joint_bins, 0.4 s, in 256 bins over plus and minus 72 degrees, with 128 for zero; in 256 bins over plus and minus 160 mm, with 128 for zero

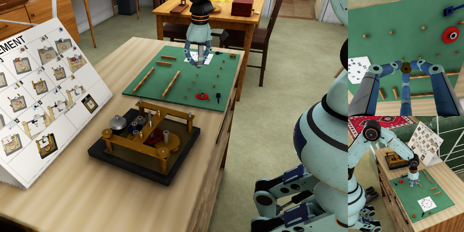R joints 22 25 105 4 42 -77, 431 -181 73, 0 0 -100, 61 79 -1, 20, tips 0 -18 146, 16 9 146, -16 9 146. Torso joints 268. Base. Camera 238 686 500, 25 -75 -61, -95 -31 -1

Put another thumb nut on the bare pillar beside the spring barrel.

108 116 143 124 125 81 10 128 128 128 128 128 128 128 128 128 128 128 128 128
